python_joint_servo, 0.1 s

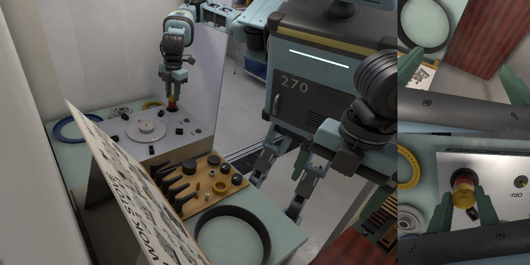R joints 79 101 -70 133 86 -78 32, 287 -444 945, 0 -1 -100, -3 100 -1, 32. L joints 125 36 -92 91 102 -97 55, 520 192 1098, 0 0 -100, 0 100 0, 110. Torso joints 456. Base. Camera 912 192 1426, -64 -50 -59, -66 75 8
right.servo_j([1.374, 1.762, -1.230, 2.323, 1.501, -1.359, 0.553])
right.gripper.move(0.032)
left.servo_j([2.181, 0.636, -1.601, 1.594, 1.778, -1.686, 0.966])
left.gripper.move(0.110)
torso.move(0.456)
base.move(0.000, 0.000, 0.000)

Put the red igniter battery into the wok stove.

right.servo_j([1.365, 1.759, -1.239, 2.321, 1.489, -1.344, 0.556])
right.gripper.move(0.022)
